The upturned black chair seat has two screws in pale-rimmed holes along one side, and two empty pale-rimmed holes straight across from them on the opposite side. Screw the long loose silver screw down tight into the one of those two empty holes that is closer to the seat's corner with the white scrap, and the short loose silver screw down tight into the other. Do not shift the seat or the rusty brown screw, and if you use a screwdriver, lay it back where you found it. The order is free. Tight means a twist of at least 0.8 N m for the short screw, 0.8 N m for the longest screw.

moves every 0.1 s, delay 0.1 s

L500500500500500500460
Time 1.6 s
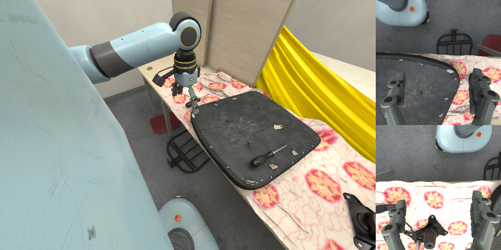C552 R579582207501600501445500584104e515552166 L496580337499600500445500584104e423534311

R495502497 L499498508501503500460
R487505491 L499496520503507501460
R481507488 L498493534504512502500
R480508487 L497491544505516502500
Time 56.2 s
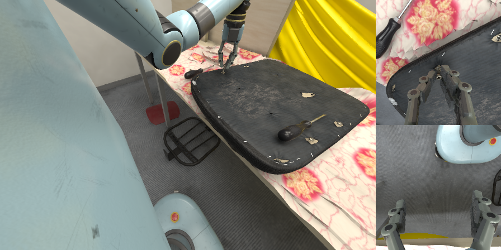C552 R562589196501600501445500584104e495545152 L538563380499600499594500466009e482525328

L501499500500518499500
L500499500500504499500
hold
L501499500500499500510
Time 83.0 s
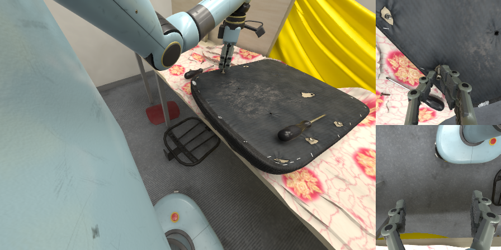C552 R562589196501600501445500584104e495545152 L538564380500600500448500415009e481525327

L499499500500561500500
L499499500501561500500
L499499500501560500500
L499499500500560501500
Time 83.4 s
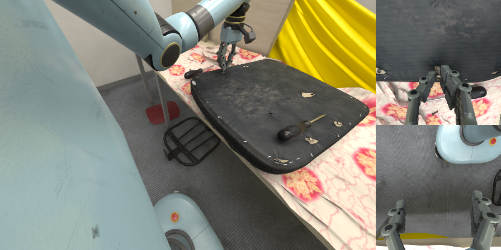C552 R562589196501600501445500584104e495545152 L538564380500600501401500487009e481526327

L499499500500561501500
L499499500501561500500
L499499500501560500500
L499499500500560500500
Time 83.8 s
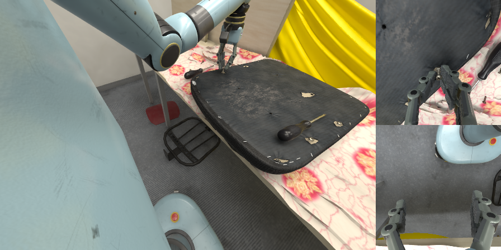C552 R562589196501600501445500584104e495545152 L538565380501600500428500569009e481526327

L499499500500561501500
L500499501501561500500
L500499501501561500500
L500499500501560500500
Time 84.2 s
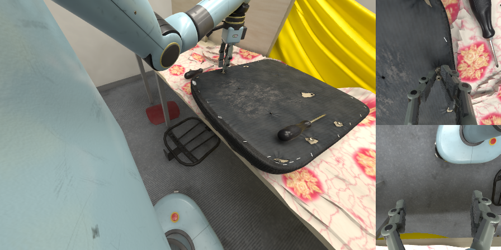C552 R562589196501600501445500584104e495545152 L538565380501600500508500600009e481526327

L500499500501560500500
L500499500501561500500
L500499500501561500500
L500499500500561500500
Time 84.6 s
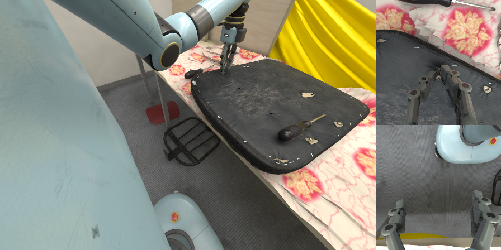C552 R562589196501600501446500584104e495545152 L538565380500600500583500556009e481526327

L500499500500560500500
L500499500501560500500
L500499500501561500500
L500499500500557500500
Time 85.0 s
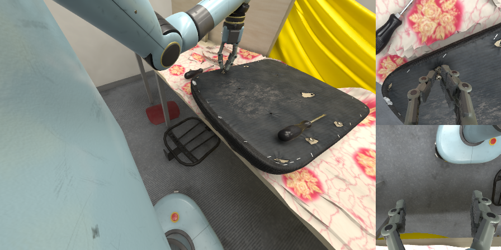C552 R562589196501600501445500584104e495545152 L538565380500600500598500482009e481525327

L500499500500536500500
hold
L500499499500502500500
hold
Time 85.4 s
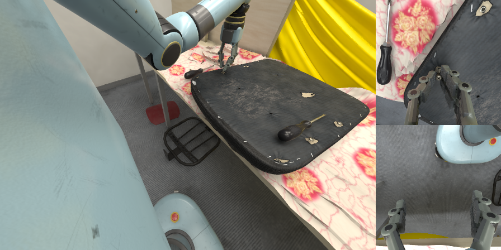C552 R562589196501600501445500584104e495545152 L538565380500600499582500442009e481525327

L500499499500496500508
L500499499500475500500
L500499500500453500500
L500500500500442500500
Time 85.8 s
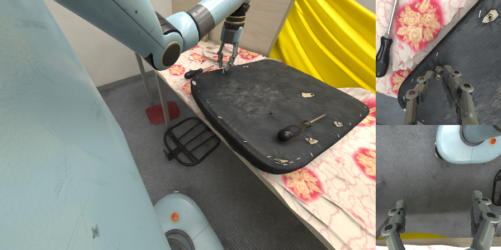C552 R562589196501600501445500584104e495545152 L538564380500600499597500474017e481525327

L499500500500440500500
L499500500500439500500
L500499500500439500500
L500499500499439499500
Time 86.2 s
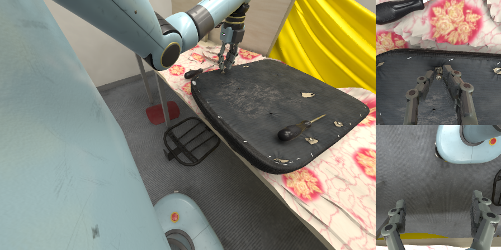C552 R562589196501600501445500584104e495545152 L538565380500600500581500559017e481525327

L500499500499440499500
L500500500500440500500
L500500499500439500500
L500500499499439500500
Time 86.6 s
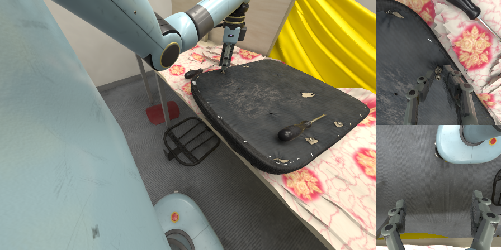C552 R562589196501600501445500584104e495545152 L538565380501600500505500600017e481526327

L500499500499440500500
L500499500500440500500
L500500500500439500500
L500500500500439500500
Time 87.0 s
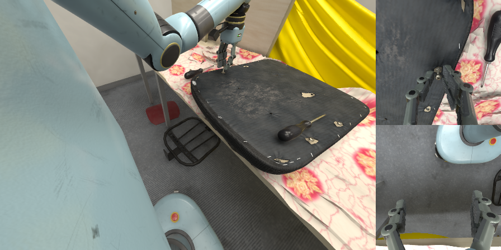C552 R562589196501600501445500584104e495545152 L538565380500600501426500567017e481526327

L500499500500440499500
L500499500499440499500
L499500500499439500500
L500500500499439500500
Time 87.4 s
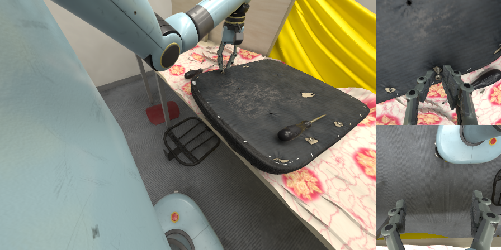C552 R562589196501600501445500584104e495545152 L538565380500600500401500484017e481525327

L500500500500440500500
L500499500500440500500
L499499500500439500500
L499500500500439500500
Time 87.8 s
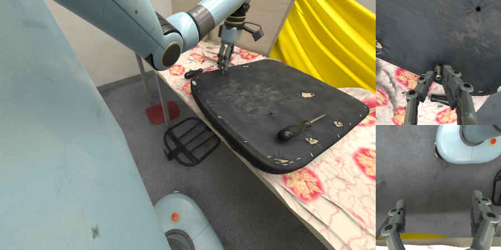C552 R562589196501600501445500584104e495545152 L538564380499600500450500413017e482525327

L500500500500440500500
L500500499500440499500
L500499499500447499491
L499500500500489500500
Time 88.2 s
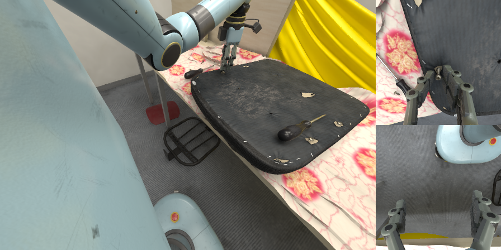C552 R562589196501600501445500584104e495545152 L538565380500600500524500403017e481525327

L500499500500534500500
L500500500500556500500
L500499499500560500500
L500499499501561500500
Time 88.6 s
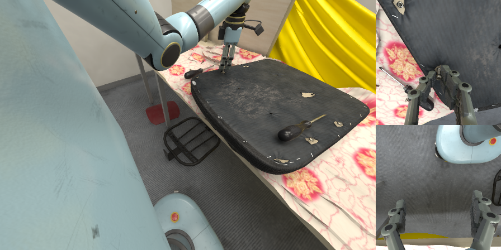C552 R562589196501600501445500584104e495545152 L538565380500600500468500405009e481525327

L500499499501561500500
L499499499500561501500
L499499500500561501500
L499499500500560500500
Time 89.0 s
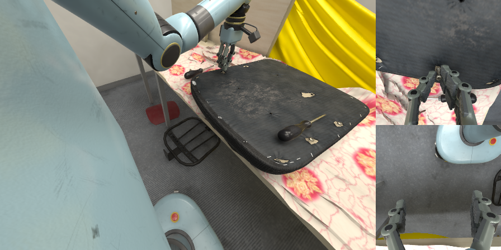C552 R562589196501600501445500584104e495545152 L538565380500600500406500466009e481526327

L499499500501560500500
L499499500501561500500
L499499500501561501500
L499499500500560501500
